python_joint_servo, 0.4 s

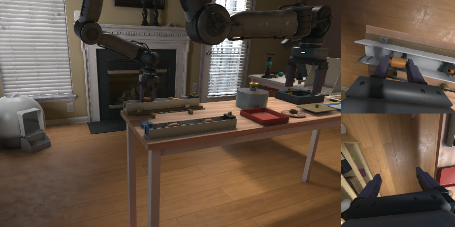R joints 23 1 6 77 -7 -100 1, 559 -284 251, 0 0 -100, 0 100 0, 94. L joints -18 11 19 90 -61 -74 -47, 242 367 72, -11 0 -99, 99 0 -11, 48. Torso joints 663. Base. Camera -160 -845 399, 39 87 -30, 92 -40 3
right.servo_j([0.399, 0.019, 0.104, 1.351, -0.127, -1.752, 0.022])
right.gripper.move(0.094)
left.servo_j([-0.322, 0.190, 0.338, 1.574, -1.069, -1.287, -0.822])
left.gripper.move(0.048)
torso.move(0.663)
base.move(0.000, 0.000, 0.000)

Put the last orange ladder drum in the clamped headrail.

right.servo_j([0.401, 0.019, 0.104, 1.349, -0.127, -1.751, 0.022])
left.servo_j([-0.413, 0.285, 0.212, 1.599, -0.838, -1.100, -0.883])
left.gripper.move(0.058)
